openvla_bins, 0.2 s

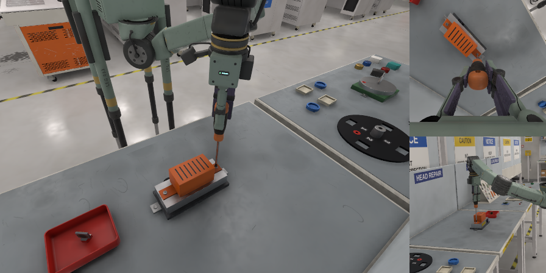R 36 -45 469, -4 74 67, 20 -65 73, 31. Base. Camera 499, 4 -74 -67

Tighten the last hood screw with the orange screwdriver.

129 128 128 124 194 189 0 128 128 128
